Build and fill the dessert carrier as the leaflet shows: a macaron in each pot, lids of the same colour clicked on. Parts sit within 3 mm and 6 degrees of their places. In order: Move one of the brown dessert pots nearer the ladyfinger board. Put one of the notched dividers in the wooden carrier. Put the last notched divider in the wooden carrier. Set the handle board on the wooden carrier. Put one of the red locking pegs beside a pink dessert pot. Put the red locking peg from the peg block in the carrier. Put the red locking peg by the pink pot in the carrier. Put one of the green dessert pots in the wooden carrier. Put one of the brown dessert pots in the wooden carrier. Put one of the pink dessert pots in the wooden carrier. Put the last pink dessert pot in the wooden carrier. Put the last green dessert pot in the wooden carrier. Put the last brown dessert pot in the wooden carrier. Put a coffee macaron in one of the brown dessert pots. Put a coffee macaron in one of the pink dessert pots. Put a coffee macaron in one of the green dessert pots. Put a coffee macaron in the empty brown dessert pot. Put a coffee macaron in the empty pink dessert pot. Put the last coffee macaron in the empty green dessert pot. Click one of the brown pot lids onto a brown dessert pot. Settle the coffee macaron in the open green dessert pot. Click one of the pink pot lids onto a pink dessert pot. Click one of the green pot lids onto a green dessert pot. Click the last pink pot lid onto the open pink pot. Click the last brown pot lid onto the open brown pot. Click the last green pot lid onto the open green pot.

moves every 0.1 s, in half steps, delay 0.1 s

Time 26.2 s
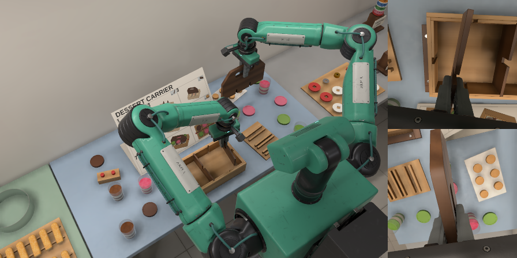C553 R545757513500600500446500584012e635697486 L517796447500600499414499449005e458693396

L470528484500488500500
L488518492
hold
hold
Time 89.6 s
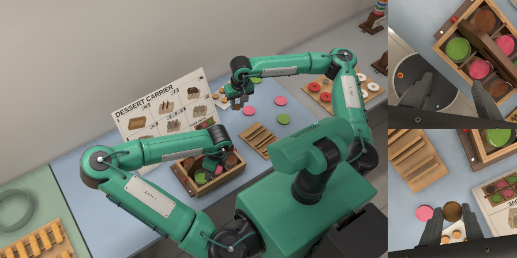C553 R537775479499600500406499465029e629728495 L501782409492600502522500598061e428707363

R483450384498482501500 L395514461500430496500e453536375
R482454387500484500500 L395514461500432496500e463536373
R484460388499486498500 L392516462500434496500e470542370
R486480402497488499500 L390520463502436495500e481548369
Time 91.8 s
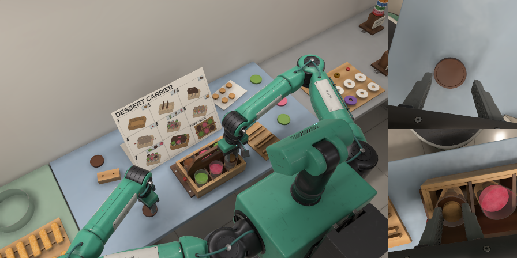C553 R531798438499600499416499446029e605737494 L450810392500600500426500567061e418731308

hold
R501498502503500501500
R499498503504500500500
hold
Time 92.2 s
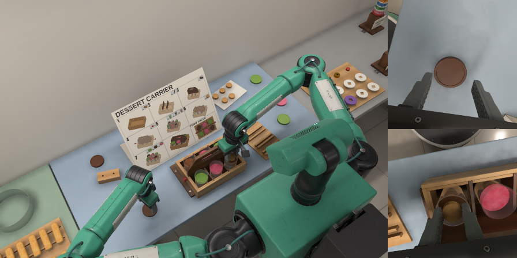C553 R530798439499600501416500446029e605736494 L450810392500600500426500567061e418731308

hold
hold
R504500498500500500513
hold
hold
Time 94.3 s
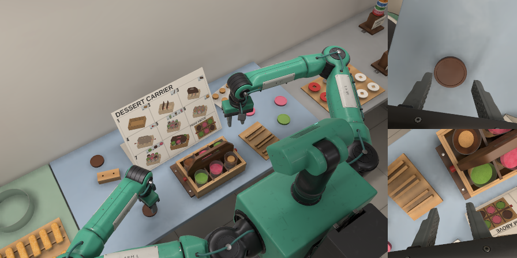C553 R536782475500600500401500488042e627730495 L450810392500600500426500567061e418731308

R507546622502542499500
R506544619500540500500e509520501
R504546620501540502500e498516501
R506546619503538501500
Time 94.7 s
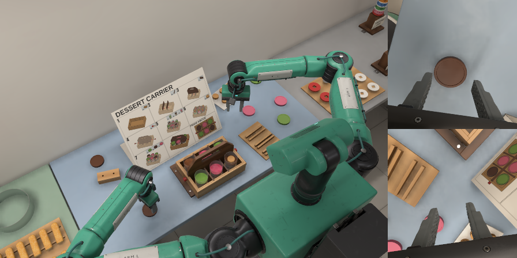C553 R537791498500600499401500514042e630734495 L450810392500600500426500567061e418731308

R506546621502536499500
R504544615502530499500
R502546610503526501500
R502544590503520501500
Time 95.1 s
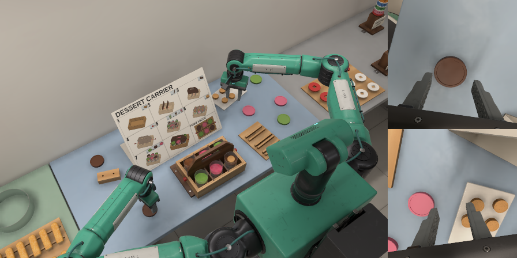C553 R538801524501600499408501539042e625740495 L450810392500600500426500567061e418731308

R501536560503512501500
R501522534503506501500
hold
R500500500
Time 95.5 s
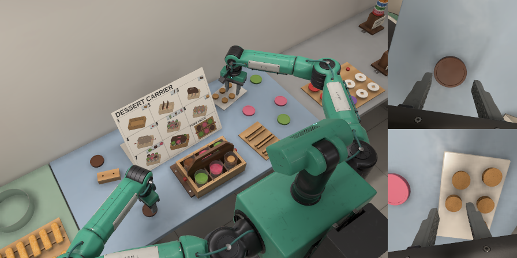C553 R538808536500600500411500546042e622743495 L450810392500600500426500567061e419731308

hold
L502498499
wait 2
R499500498
hold
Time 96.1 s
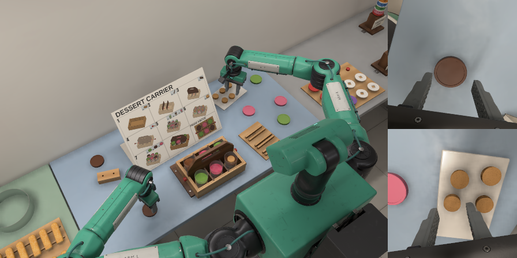C553 R538808536500600500411500546042e621743495 L450810392500600500426500567061e418731308

hold
hold
R504514498
R504528498
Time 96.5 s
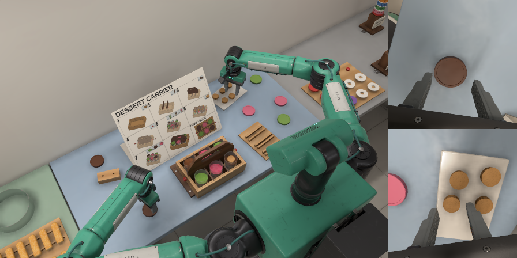C553 R538809536500600500411500546042e621743495 L450810392500600500426500567061e418731308

R504534500
R502528499
R504516498
R502502499
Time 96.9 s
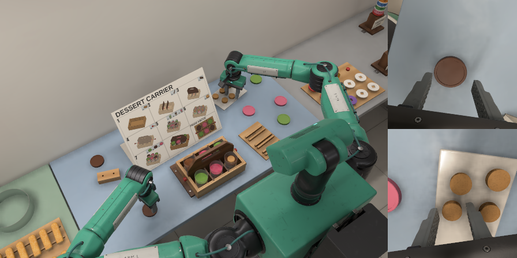C553 R538816536500600500411500546042e621746495 L450810392500600500426500567061e418731308

hold
hold
R502498499500500500486
hold
hold
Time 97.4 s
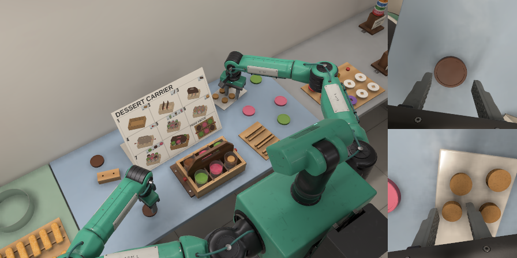C553 R538815536500600500411500546029e621746495 L450810392500600500426500567061e418731308

hold
R501494497
R501478493
R498456486
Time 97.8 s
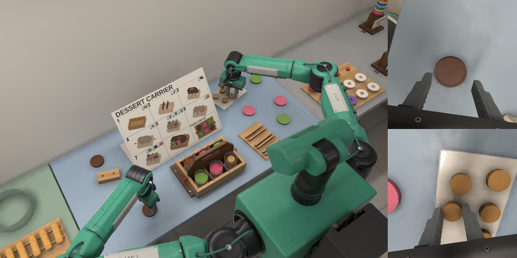C553 R538813535500600500411500546029e621745495 L450810392500600500426500567061e418731308

R493438462500494500500
R488430434500486500500
R483432412500480500500
R480438398500476500500
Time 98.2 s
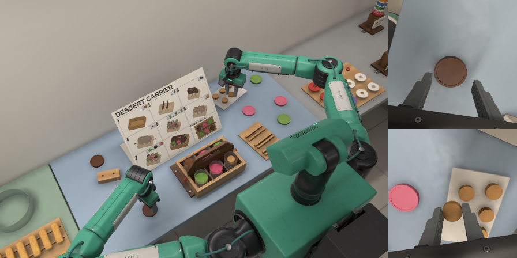C553 R535800523500600501407500538029e624739495 L450810392500600500426500567061e418731308

R479444392498474501500e496468500
R479446390498472501500e491468499 L502498499
R480448387500470500500
R480450387500466500500
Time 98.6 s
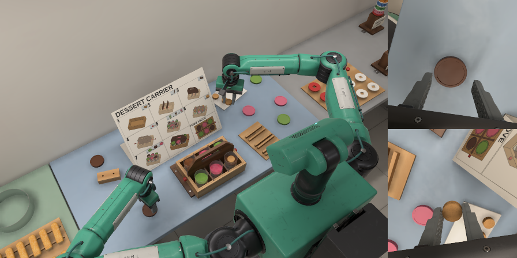C553 R530787496500600501401499515029e624732495 L450810392500600500426500567061e418731308

R478450388499466498500
R477448386497464499500
R476448384498464501500
R478448388500466500500
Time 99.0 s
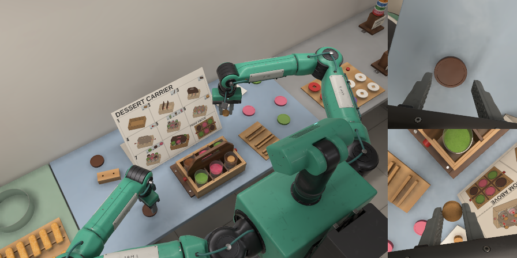C553 R524777472500600501401500489029e616727495 L450810392500600500426500567061e418731308

R480450387500466500500
R478450388498466501500
R478452388498466501500e435464484
R479460392500470500500e431466481
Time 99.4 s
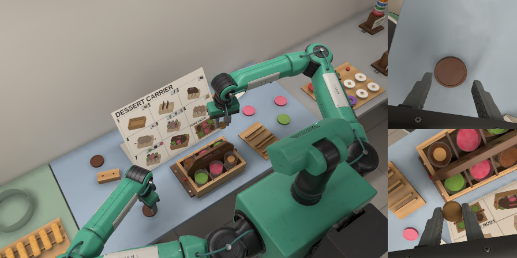C553 R520768451499600501406500467029e603720492 L450810392500600500426500567061e418731308

R484480403500476500500
R487502417498482501500
R489530437498484501500
R492556454498486501500
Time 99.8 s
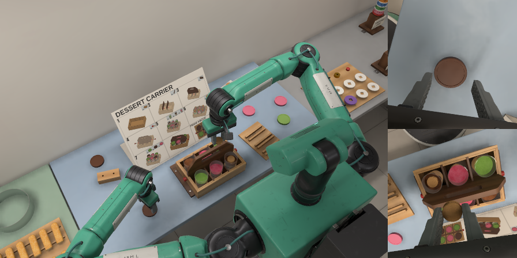C553 R516768433499600501412500453029e591719488 L450810392500600500426500567061e418731308

R496584469500488500500
R499600481500488500500
R503600492
R504586498e497546503
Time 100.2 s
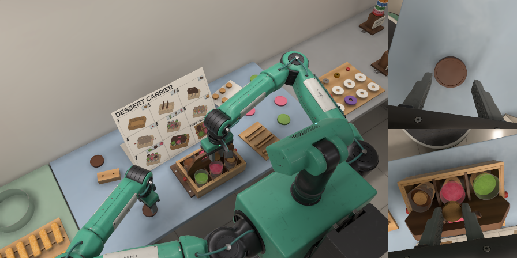C553 R515790429500600501416500446029e586730489 L450810392500600500426500567061e418731308

R504562498
R503540497
R502520499
hold
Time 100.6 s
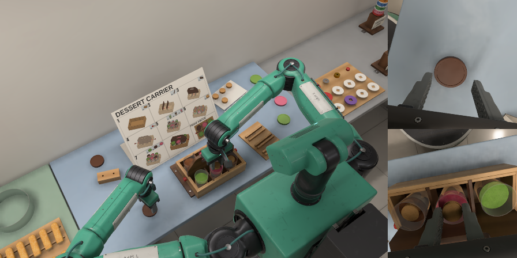C553 R515798429500600501416500446029e586735489 L450810392500600500426500567061e418731308

hold
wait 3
R504498500
hold
hold
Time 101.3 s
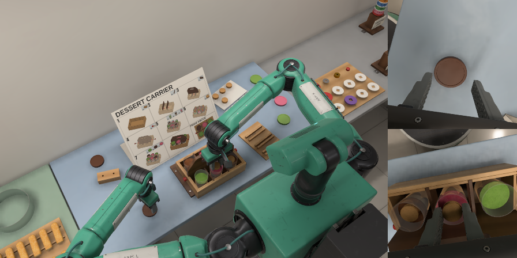C553 R515798429499600501416500446029e586735489 L450810392500600500426500567061e418731308

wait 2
R502498499498500501500
hold
R502498499
hold
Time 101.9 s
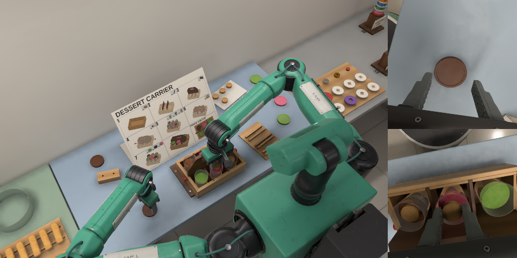C553 R515798429499600500416500446029e586735489 L450810392500600500426500567061e418731308

hold
R502498499500500500513
hold
hold
hold
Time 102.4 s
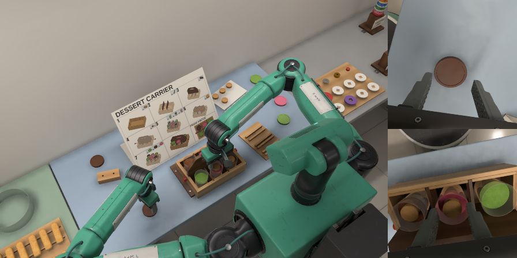C553 R515798429499600500416500446042e586735489 L450810392500600500426500567061e418731308

R504486498
R504466498
R508442493
R513422484
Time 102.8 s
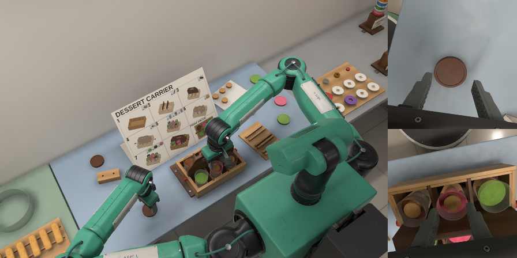C553 R516789428499600500416499446042e586732489 L450810392500600500426500567061e418731308

R517420484
R517432495
R518450523
R519462557
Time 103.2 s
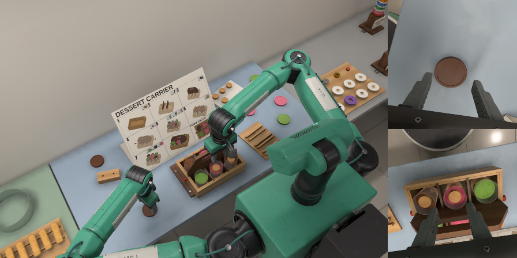C553 R519777428499600501416500446042e590724489 L450810392500600500426500567061e418731308

R517472588
R515484611e572500518
R514492619
R514494624
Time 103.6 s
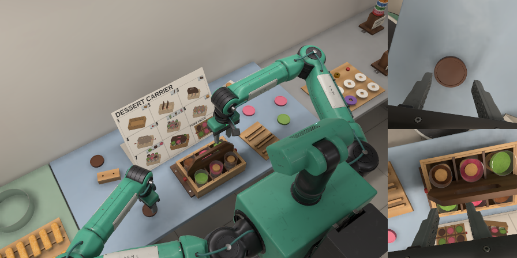C553 R522773450499600500416499446042e605724493 L450810392500600500426500567061e418731308

R514498624
R514498624
R514498624501500497500
R514498624
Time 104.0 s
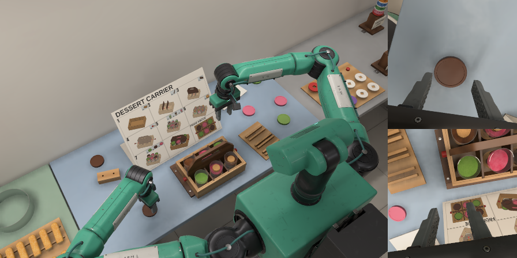C553 R524772477500600500416500446042e615727495 L450810392500600500426500567061e418731308

R515498626e522502502
R514498624501500502500e513500501
R513500622
R512510618
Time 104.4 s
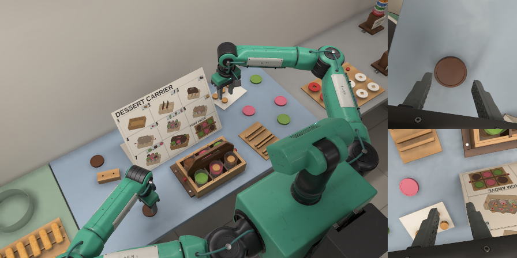C553 R527772504500600499416499446042e619728495 L450810392500600500426500567061e418731308

R510524608
R509540589
R507562571
R505584550502500499500
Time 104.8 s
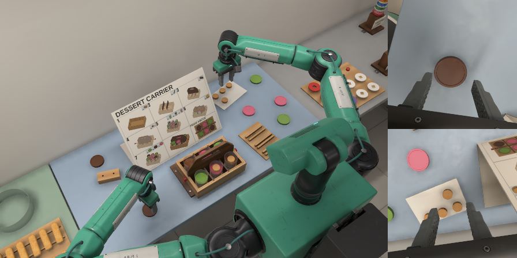C553 R529783526500600499416499446042e617732495 L450810392500600500426500567061e418731308

R502600532
R502608514
R501594502
R501568497
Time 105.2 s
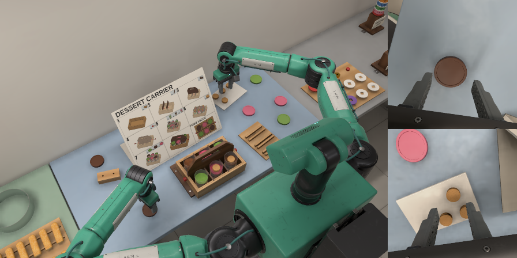C553 R529802530500600499416500446042e616742495 L450810392500600500426500567061e418731308

R501540497
R501516497
hold
hold
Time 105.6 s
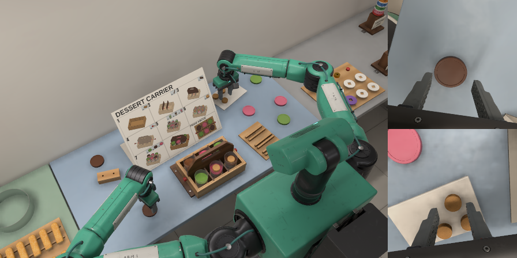C553 R529808529500600500416500446042e616745495 L450810392500600500426500567061e418731308

hold
R502514499
R502530499
R501534497
R503528497
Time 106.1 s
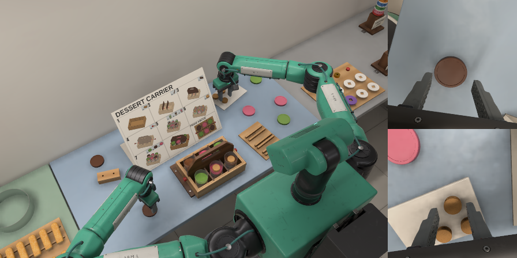C553 R529813529500600500416500446042e615747495 L450810392500600500426500567061e418731308

R504516498
hold
hold
hold
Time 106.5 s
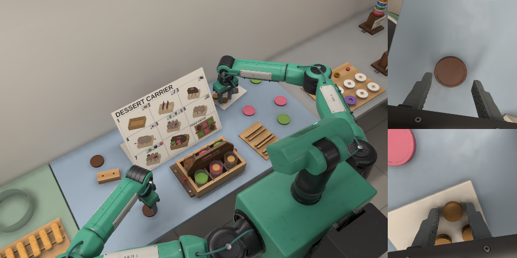C553 R529815529500600500416500446042e615748495 L450810392500600500426500567061e418731308

R502498499500500500486
hold
hold
hold
R501486497
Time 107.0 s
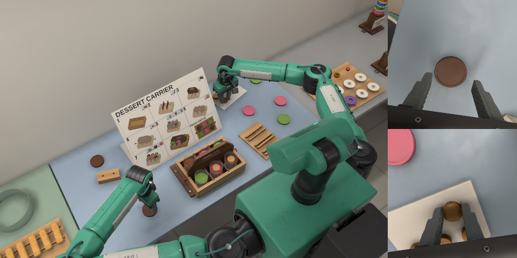C553 R529815529500600500416500446029e615748495 L450810392500600500426500567061e418731308

R502464495
R507440484
R513424464e525462503
R520420438e536458503
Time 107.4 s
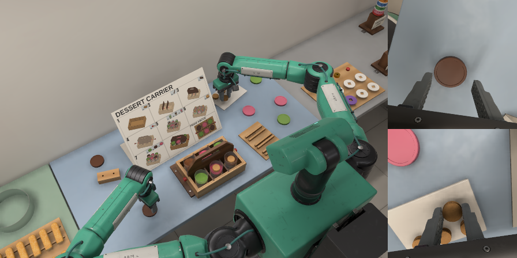C553 R530804526500600500416500446029e619743495 L450810392500600500426500567061e418731308

R530426414500500500500
R535438395
R537450385
R538456381
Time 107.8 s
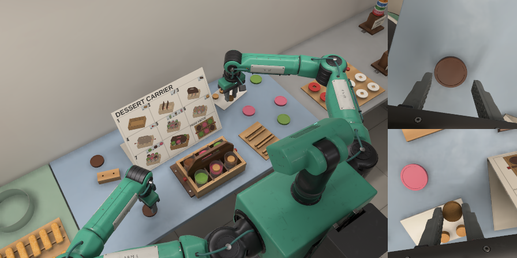C553 R537791505500600501416500446029e630736495 L450810392500600500426500567061e418731308

R537458379
R532460379e518480497
R523458378e508474499
R506456377
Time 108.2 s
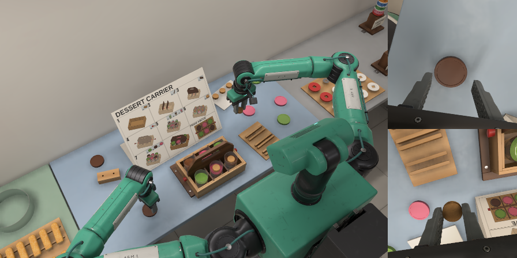C553 R543783482500600501416500446029e635732494 L450810392500600500426500567061e418731308

R487454378
R465454383
R443456392
R426458399498500501500e381464490
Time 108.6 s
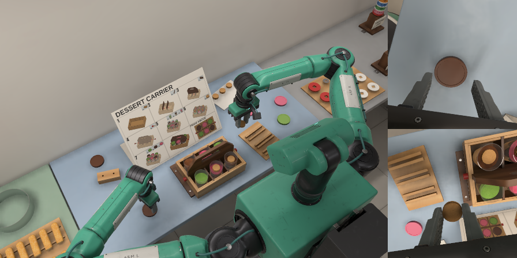C553 R538774458500600501416500446029e619726495 L450810392500600500426500567061e418731308

R418458406e378462481
R415460409e376464471
R412464411e377470464
R419476419e391478461
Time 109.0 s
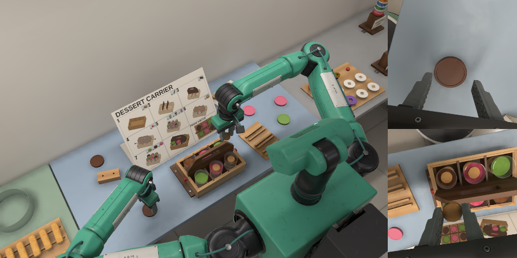C553 R520766438500600500416500446029e593717489 L450810392500600500426500567061e418731308

R428492426
R441518440
R454544452501500502500
R469570467
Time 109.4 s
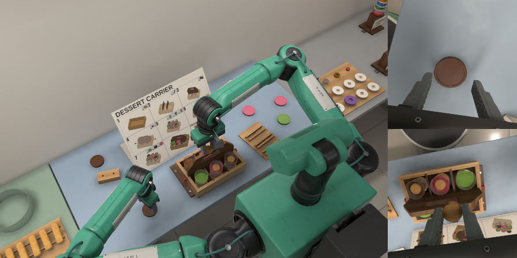C553 R503768422500600500416501446029e575717481 L450810392500600500426500567061e418731308

R481594480
R494606490
R500602496
R504582498
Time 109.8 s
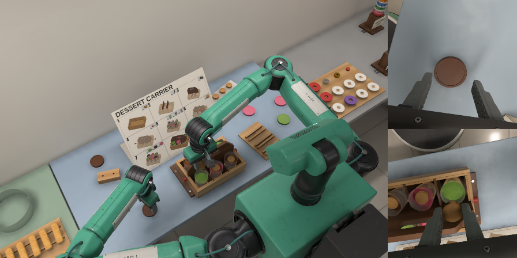C553 R500787419500600500416500446029e570729480 L450810392500600500426500567061e418731308

R504556498
R502530499
R502512499
hold
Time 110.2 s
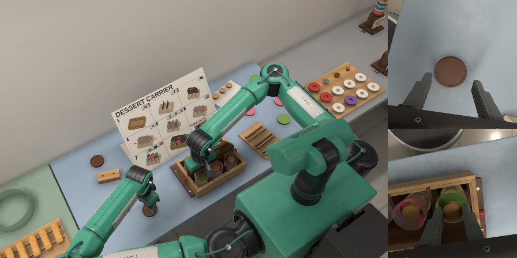C553 R500798419500600500416500446029e569734480 L450810392500600500426500567061e418731308

hold
R504498498
R505498496
hold
hold
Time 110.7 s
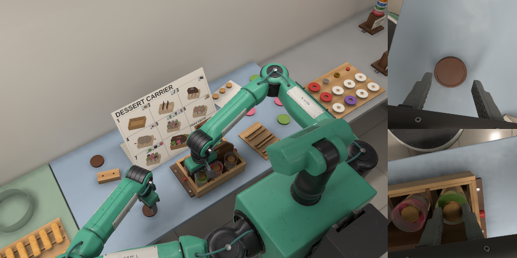C553 R501798418500600500416500446029e569734480 L450810392500600500426500567061e418731308

hold
R502498499501500502513
hold
hold
hold
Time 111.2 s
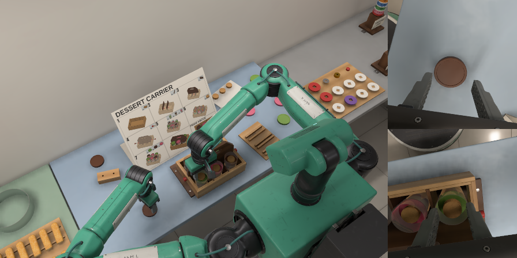C553 R501798418499600501416500446042e569734480 L450810392500600500426500567061e418731308

R504486498
R504466498
R508438493e501464497
R516412481e502446495
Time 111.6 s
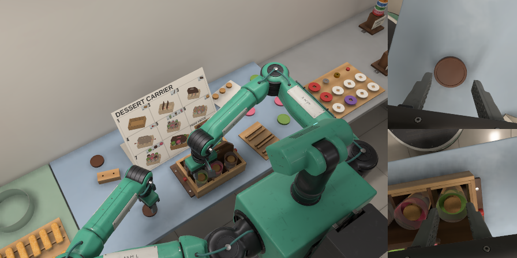C553 R501793418499600501416500446042e570730480 L450810392500600500426500567061e418731308

R522394469500502500500
R526386463499508498500
R526386468499514498500
R526394479500520500500
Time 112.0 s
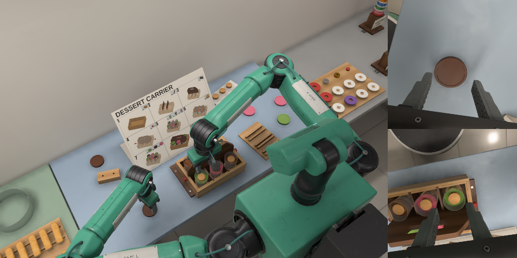C553 R506768411499600500413500451042e570716478 L450810392500600500426500567061e418731308

R526408500500524500500
R523428525500524500500
R519450553500526500500
R517468579500530500500e557486524
